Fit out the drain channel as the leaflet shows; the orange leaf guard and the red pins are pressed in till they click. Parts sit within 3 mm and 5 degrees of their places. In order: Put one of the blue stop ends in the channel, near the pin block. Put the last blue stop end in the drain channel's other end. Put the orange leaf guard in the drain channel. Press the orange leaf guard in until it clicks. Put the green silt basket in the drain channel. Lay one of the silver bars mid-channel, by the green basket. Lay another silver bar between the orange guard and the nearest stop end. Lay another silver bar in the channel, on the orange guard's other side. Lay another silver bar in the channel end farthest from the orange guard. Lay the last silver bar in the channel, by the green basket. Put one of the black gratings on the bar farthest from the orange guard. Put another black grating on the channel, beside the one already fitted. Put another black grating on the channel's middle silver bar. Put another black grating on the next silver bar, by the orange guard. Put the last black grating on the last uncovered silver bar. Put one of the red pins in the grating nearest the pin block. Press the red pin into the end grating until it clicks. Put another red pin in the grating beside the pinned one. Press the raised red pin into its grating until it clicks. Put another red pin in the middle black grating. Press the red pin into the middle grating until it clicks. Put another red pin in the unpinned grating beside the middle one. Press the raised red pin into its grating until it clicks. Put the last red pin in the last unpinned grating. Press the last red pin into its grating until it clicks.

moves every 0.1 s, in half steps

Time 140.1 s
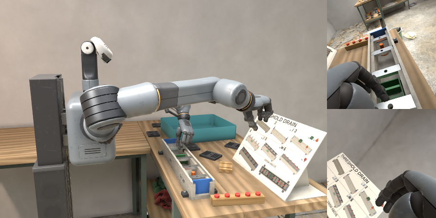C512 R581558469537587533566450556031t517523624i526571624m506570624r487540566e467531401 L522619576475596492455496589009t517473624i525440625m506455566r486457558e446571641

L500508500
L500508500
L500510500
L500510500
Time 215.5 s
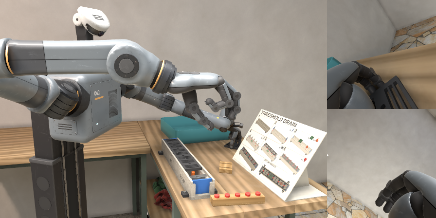C512 R531534387549587508586450512031t517523624i526571624m506570624r487540566e398506391 L606636633501600501441502419073t516498623i528409625m506409624r487460559e503567603

L502480501r500499498
L500454503
L499414502
L494382492i499511500r500499499
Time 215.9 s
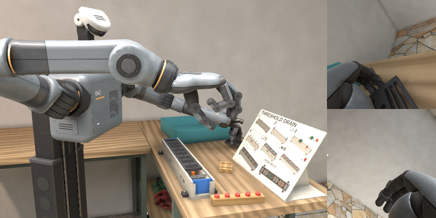C512 R532534387549587507586450512031t517523624i526571624m506570624r487540566e399507391 L606627633501600501441502419073t516498623i528409624m506409624r487459558e501563607

L480378468498504499500
L466394442498510499500e462444554
L451432416497514500500
L441466397496516499500
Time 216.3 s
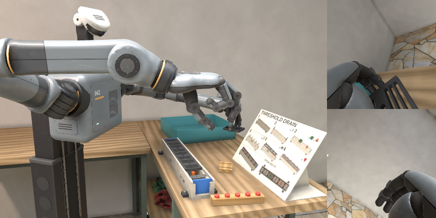C512 R531534387549587508586450512031t517523624i526571624m506570624r487540566e399506391 L601607624502600501437502422073t516498623i528409624m506409624r487458557e492552618

L437488386496518499500
L437494386496518499500
L435496385496518499500e480484514
L435496385496518499500e482488511
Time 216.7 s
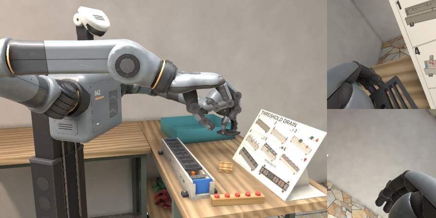C512 R531534387549587508586450512031t517523624i526571624m506570624r487540566e399506391 L586605597504600498426501432073t516498623i528409624m506409624r487458557e485549623

L435496385496520499500e490498505
L435496385496520499500t503477500r500499499e498510499
L436498387496518499500e505516494
L435498385496518499500e513524488
